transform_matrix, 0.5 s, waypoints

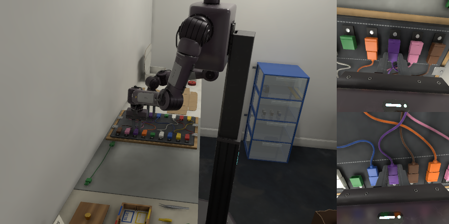R 383 -204 36, 0 1 -100, 98 18 0, 21. L 393 4 37, 1 -2 -100, 98 18 0, 21. Base. Camera -166 1432 852, 24 -88 -42, -96 -28 6
right matrix: -0.184 0.983 0.000 0.383 0.983 0.184 0.014 -0.204 0.013 0.002 -1.000 0.036; gripper: 0.021
left matrix: -0.178 0.984 0.007 0.393 0.984 0.178 -0.025 0.004 -0.025 0.002 -1.000 0.037; gripper: 0.021
base: 0.000 0.000 0.000

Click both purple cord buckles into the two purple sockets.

right matrix: -0.187 0.982 0.001 0.383 0.982 0.187 -0.004 -0.203 -0.004 0.000 -1.000 0.036; gripper: 0.000
left matrix: -0.182 0.983 0.004 0.393 0.983 0.182 0.000 0.002 -0.001 0.004 -1.000 0.037; gripper: 0.000
